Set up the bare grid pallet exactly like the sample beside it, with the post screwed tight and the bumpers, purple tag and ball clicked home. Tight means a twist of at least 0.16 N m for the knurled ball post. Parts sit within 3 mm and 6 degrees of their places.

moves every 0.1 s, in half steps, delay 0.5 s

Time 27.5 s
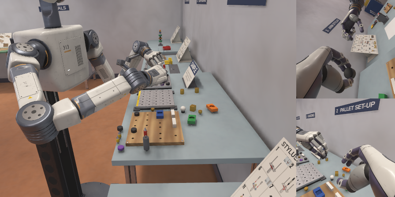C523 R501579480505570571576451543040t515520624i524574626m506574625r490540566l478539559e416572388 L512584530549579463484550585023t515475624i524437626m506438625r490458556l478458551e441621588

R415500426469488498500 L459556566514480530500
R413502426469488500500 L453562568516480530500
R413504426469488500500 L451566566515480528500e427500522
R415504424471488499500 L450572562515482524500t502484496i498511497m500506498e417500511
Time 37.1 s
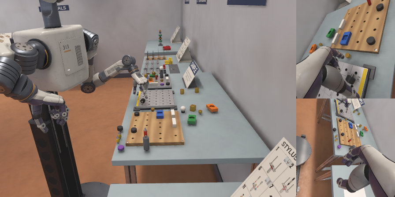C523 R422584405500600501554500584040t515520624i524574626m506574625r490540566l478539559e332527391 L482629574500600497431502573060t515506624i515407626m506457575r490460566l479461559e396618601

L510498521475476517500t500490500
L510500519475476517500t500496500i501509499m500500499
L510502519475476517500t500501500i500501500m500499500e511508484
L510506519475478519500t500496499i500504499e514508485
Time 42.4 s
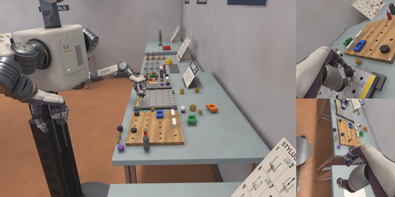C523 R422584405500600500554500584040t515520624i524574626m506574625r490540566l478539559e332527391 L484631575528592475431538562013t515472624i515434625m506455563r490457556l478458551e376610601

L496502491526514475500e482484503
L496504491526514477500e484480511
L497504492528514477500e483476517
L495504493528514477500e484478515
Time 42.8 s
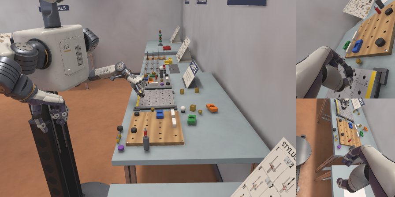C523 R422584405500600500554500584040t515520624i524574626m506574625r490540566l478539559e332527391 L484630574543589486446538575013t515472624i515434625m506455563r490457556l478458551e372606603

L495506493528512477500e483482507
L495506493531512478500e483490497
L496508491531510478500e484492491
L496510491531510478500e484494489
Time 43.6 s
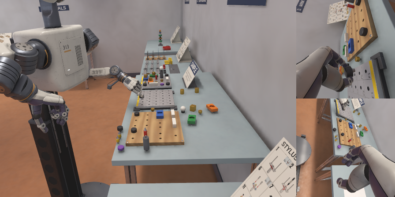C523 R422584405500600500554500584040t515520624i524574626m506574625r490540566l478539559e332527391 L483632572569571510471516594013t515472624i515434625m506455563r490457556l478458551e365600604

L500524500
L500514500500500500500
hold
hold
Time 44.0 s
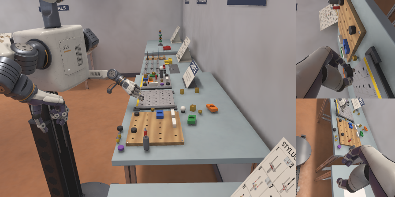C523 R422584405500600500554500584040t515520624i524574626m506574625r490540566l478539559e332526391 L483635571577561517477501597013t515472624i515434625m506455563r490457556l478458551e363598604

hold
L500500500500500502500
L498504500501500504500
L498506502501500504500
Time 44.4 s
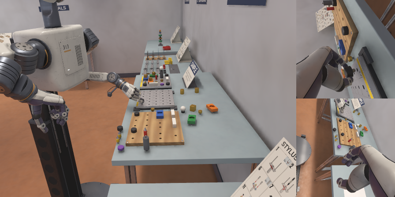C523 R422584405500600500554500584040t515520624i524574626m506574625r490540566l478539559e332526391 L483638571578560518477500597013t515472624i515434625m506455563r490457556l478458551e363598605

L500510502
L500512500
L500514500
L500514500
L500512500
hold
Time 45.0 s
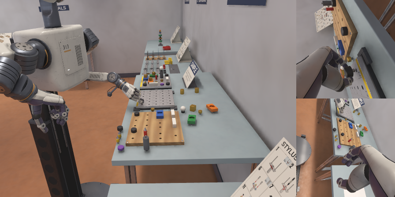C523 R422584405500600500554500584040t515520624i524574626m506574625r490540566l478539559e332526391 L483639571577562518478499597013t515472624i515434625m506455563r490457556l478458551e364598604

hold
hold
Lt501487497i502512497
Lt500499500i500501500
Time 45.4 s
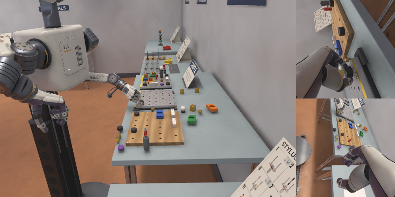C523 R422584405500600500554500584040t515520624i524574626m506574625r490540566l478539559e332526391 L483642571577562518478499597013t515473624i515434625m506455563r490457556l478458551e364599605

Lt500502500i500498500
Lt500504500i500496500
L500498500t500506500i500494500m500501502r500501502l500501501
Lt501505500m500501506r500502504l501502503
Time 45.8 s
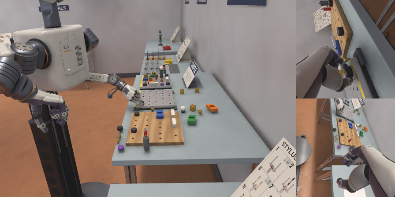C523 R422584405500600500554500584040t515520624i524574626m506574625r490540566l478539559e332526391 L483642571577562518478499597013t514473624i515434625m506455563r490457556l478458551e364598605

Lt501503500i500498500m500502507r500504505l501503504
L500500500m500501507r500501506l501501505
L500498500m500500505r500500504
L500490500m500500502r500499503l500500503
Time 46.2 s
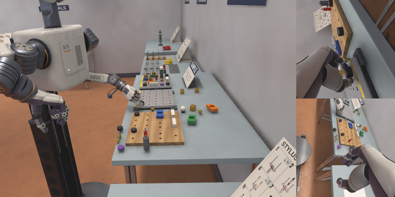C523 R422584405500600500554500584040t515520624i524574626m506574625r490540566l478539559e332526391 L483643571577562518478499597019t514476624i515430625m506455563r490457556l478458551e364598605

L500478500m500500502r500500502
L500474500r500500502l500500502e496504489
L500480498e496506489
L502488498m500499501e499504494
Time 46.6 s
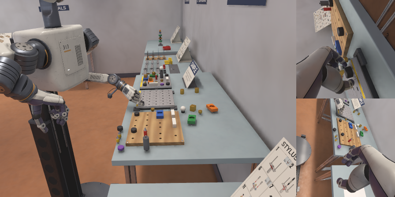C523 R422584405500600500554500584040t515520624i524574626m506574625r490540566l478539559e332526391 L483642571577562518478499597023t515480624i515427625m506457571r490460562l479461556e364598605

Lr500501501e502500500
hold
hold
hold
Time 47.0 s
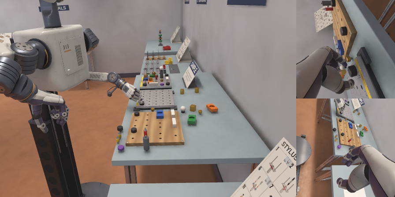C523 R422584405500600500554500584040t515520624i524574626m506574625r490540566l478539559e332527391 L483638571577562518478499597023t515480624i515427625m506457573r490459565l479461559e363599603

L498500500t500501500i500498500m500500501
Lt500507502i501490502m499499510
Lt500519501i502480501m498488532
Lt500526499i505475499m498461546
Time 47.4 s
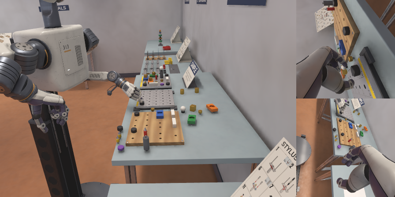C523 R422584405500600500554500584040t515520624i524574626m506574625r490540566l478539559e332526391 L483637571577562518477499597024t515480624i515427625m506456574r490460566l479461560e363599603

Lt500524497i507480497m499442536
Li507488497m502457516
Li504495499m502476502
Lm501490500
hold
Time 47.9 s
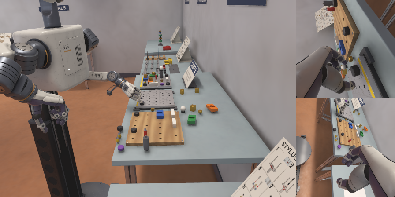C523 R422584405500600500554500584040t515520624i524574626m506574625r490540566l478539559e332526391 L483637571577562518477499597048t515493626i516411627m505451599r490460566l479461560e363598604

L506492501498498502500t500489501i500515501m500511499
L514480501495498507500t500487501m500511499
L525472502492496514500t500486501i500512500m500511500
L535470502487492519500t500487500i500511500m500513500
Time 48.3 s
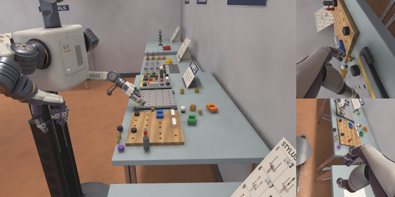C523 R422584405500600500554500584040t515520624i524574626m506574625r490540566l478539559e332526391 L483637571577562518478499597096t515512623i524394624m506397626r490460566l479461560e363599604

L539474503484488523500t500487500i500512500m500512500
L539476503482486526500t500488500i500511500m500512500
L533480502483486528500t500497500i500501500m500501500
L527482501481484530500t501491499i500504499m500504499r500499498l500500498
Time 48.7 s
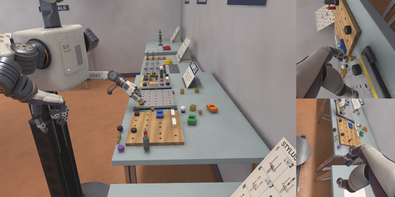C523 R422584405500600500554500584040t515520624i524574626m506574625r490540566l478539559e332526391 L484635571574565517477501597080t515501624i524408625m506405625r490460566l479461560e367602604

L519484503483484530500t500497500i500502500m500504500r500499500l501500500e565528500
L514486501483484530500
L508490501485484529500t500496500i500503500m500501500l500500501
L500490502487482529500t501487498i499507499m500505499r500500497l500500498
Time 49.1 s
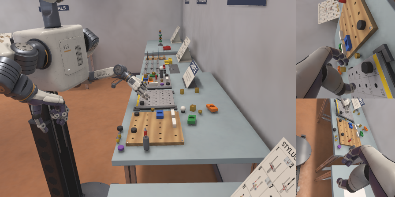C523 R422584405500600500554500584040t515520624i524574626m506574625r490540566l478539559e332526391 L491630572562577515468507594051t515486624i524422625m506419625r490460566l479461560e380610604

L494492501487482529500t500501500i500499500m500501500r500501500l500501500
L488494500487482531500i500497501l500500501
L482498499489482530500l500500501
L473500499491482530500
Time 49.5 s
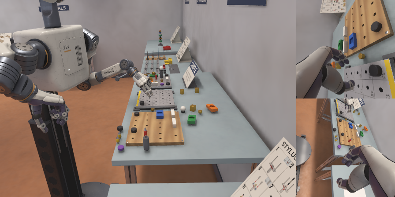C523 R422584405500600500554500584040t515520624i524574626m506574625r490540566l478539559e332527391 L494628572543590510456511589045t515482624i524423625m506423625r490459566l479461559e393615605

L469504500491484528500e504506491
L469508500493486526500
L475516498495488519500
L484522499498492511500
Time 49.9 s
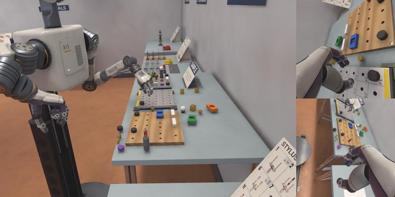C523 R422584405500600500554500584040t515520624i524574626m506574625r490540566l478539559e332527391 L492627572522597505443509581042t515481624i524424626m506424625r490460566l479461560e399616605

L492522499
L498512500500500502500
hold
hold
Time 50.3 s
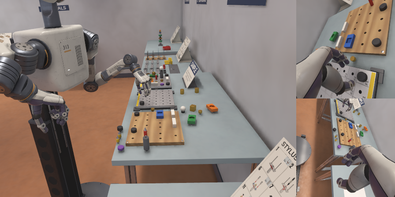C523 R422584405500600500554500584040t515520624i524574626m506574625r490540566l478539559e332527391 L485628571503600501433502574044t515482624i524423626m506424625r490460566l479461560e399617604

hold
L502516500t500494500i500506499m500504500
L502530502
L500526502t500495500i500506500m500504500
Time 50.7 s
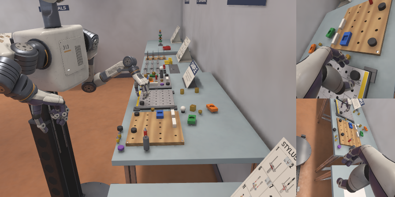C523 R422584405500600500554500584040t515520624i524574626m506574625r490540566l478539559e332527391 L484631571500600500431500573044t515482624i524423626m506424625r490460566l479461560e397617603

Lt500496500i500504500m501504500
L500502500t500496500i500504500m501504500
Lt500496500i500505500m500504500
Lt500496500i500504500m500504500
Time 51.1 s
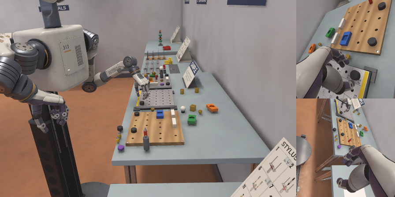C523 R422584405500600500554500584040t515520624i524574626m506574625r490540566l478539559e332527391 L484633571499600500431500573038t515479624i524427625m506426625r490460566l479461560e396617602

Lt500496500i500505500m500504500
Lt500496500i500505500m500504500
Lt500496500i500505500m500504500
L500504500t500496500i500505500m500504500
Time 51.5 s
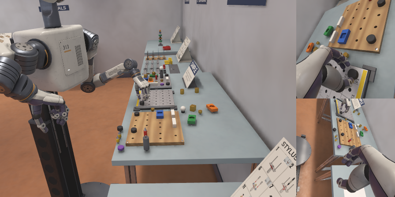C523 R422584405500600500554500584040t515520624i524574626m506574625r490540566l478539559e332527391 L484635571499600500431500573027t515474624i524433625m507431625r490460566l479461560e395617602

L498510500t500496500i500505500m500504500
L498514500t500496500i500503500m500504500
L500512500t500496500m500504500
L500512500t500495498i500503499m500502499r500499499
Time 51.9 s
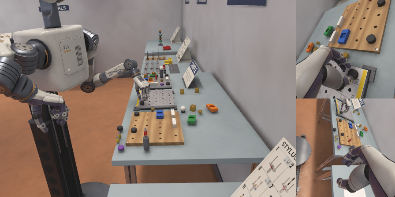C523 R422584405500600500554500584040t515520624i524574626m506574625r490540566l478539559e332527391 L484636571500600500431500573017t515469624i524439625m506436625r490460566l479461560e395617602

L500512500t501488496i499506498m499505498r500500498l500499498
L500518502t500493498i499504499m500502499r500500497l501500497
L500522502r500500497l501500497
L502524500l500500498
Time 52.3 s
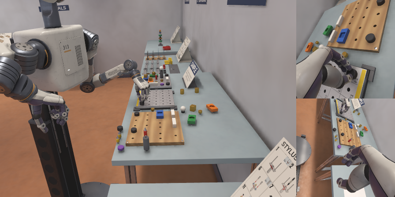C523 R422584405500600500554500584040t515520624i524574626m506574625r490540566l478539559e332527391 L484637571500600500431500573007t515464624i524444625m506442625r490460566l479461560e394617602

L504502501r500499498
L502502502
hold
Lt501496499m500501500
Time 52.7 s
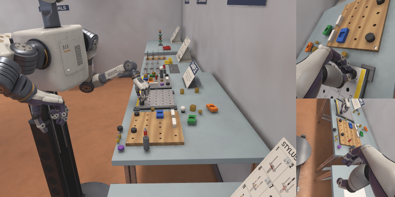C523 R422584405500600501554499584040t515520624i524574626m506574625r490540566l478539559e332526391 L484638571500600500431500573002t515463624i523447624m506446624r490460564l479461557e394617602

Lt501495499r500499499l500499499
Lt501494498i500501499m500502499r500499498l500499498
Lt501494498i500502499
L500486500t500501499i500497500m500497500r499500500l501500500
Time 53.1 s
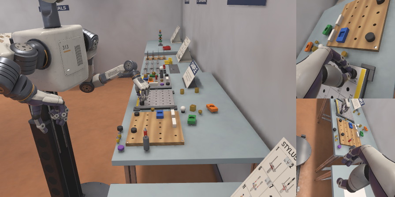C523 R422585405500600500554500584040t515520624i524574626m506574625r490540566l478539559e332527391 L484638572499600500431499573000t515459623i523448624m506445624r490459561l478460556e394617602

L500466498t500516502i502486502m500484502r499500502l501501502
L511452482500490500500t500528502i501477501m500479502l500502503
L526452463500478500500t500527501i500476500m500478501r500502504l500502503
L537466444500468500500i499485500r501502504l500501503
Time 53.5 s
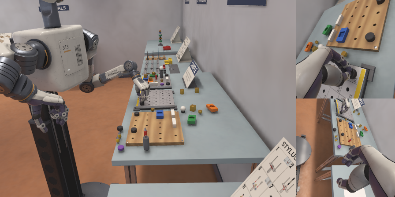C523 R422584405500600501554500584040t515520624i524574626m506574625r490540566l478539559e332527391 L484638572500600500431500573000t515457623i523448624m506446623r490458560l478460554e394617602

L543478435500464500500t500507500e554532439
L545488433500462500500i500498500r500500502e552532427
L545492433500460498500l500499501e552524438
L545496433500460498500e553516456
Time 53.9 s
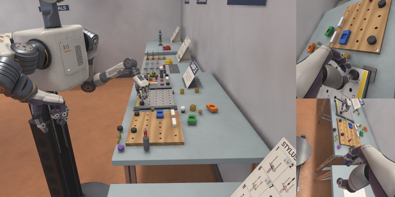C523 R422584405500600500554500584040t515520624i524574626m506574625r490540566l478539559e332527391 L485631569499600500428500570033t515477625i524430626m507428625r490459562l478461557e400618602

L545500433500462500500e554508464
L545504433500462500500e559504467
L545508433500460500500l501500500e560502473
L540514440500464498500e555500480
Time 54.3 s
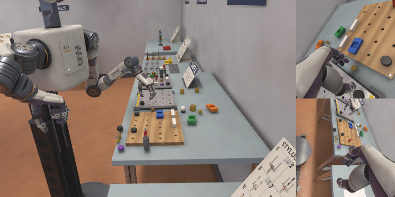C523 R422584405500600500554500584040t515520624i524574626m506574625r490540566l478539559e332527391 L494627557499600500413499549054t515488624i524419625m507419625r490460566l478462559e411624589

L535518447500470498500e545498481
L522526465500480498500e522498486
L511528484500490500500e501500494
L503522495500496500500
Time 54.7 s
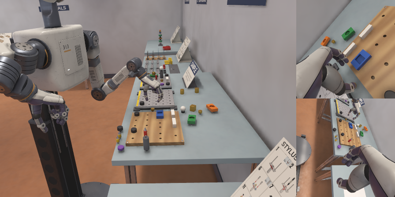C523 R422584405500600500554500584040t515520624i524574626m506574625r490540566l478539559e332526391 L503627543499600500403500523054t515488625i524419625m507419625r490460566l478461560e423626583

hold
L500502500
hold
hold
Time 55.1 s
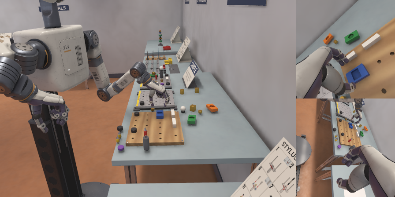C523 R422584405500600500554500584040t515520624i524574626m506574625r490540566l478539559e332526391 L510632534500600500400500504054t515488625i524419625m507419625r490460566l479461560e429625580

L498524502
L499548506t500496500i500504500m500504500
L499554506t500494500i500503500m500502500
L500542502t500497500i500503500m500503500
L502524500t500494500i500503500m500503500r500500499l500500499
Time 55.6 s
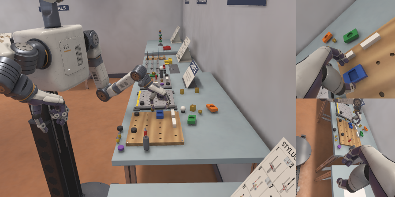C523 R422584405500600500554500584040t515520624i524574626m506574625r490540566l478539559e332526391 L510634534500600500400500503054t515488625i524419625m507419625r490460566l479461560e428625580

Lt499500500i500501500m499500500r500499500l500501500
L500500500t500501500m499500500l500500501
Lt500496500i500506500m500506500r500500501l500500501
Lt500499500i500503500m501503500
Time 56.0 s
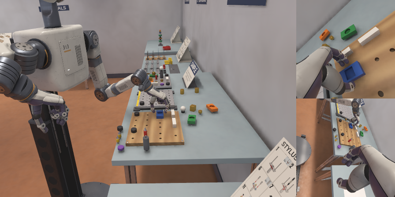C523 R422584405500600500554500584040t515520624i524574626m506574625r490540566l478539559e332526391 L510642534500600500400500504048t515484625i524422625m507421625r490460566l479461560e424626582

Lt500493499i500503500m500502500r500500499l500500499
Lt501486497i499506499m500505499r500500497l501500497
Lt501478495i499510498m500509497
Lt501481496r500500497l501499497
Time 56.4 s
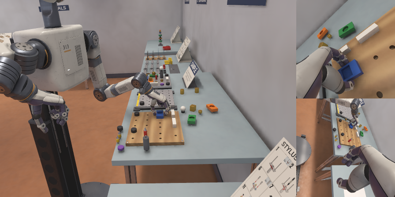C523 R422584405500600500554500584040t515520624i524574626m506574625r490540566l478539559e332526391 L510644534500600500400500504045t515483625i524423625m506423625r490459566l479461560e423626582

Lt501481495i499511497m500510497r500500497l501500497
L500500500i499511498r500500497l500500498
Lt502481495r500500497l500500498
Lr500500497l500500498
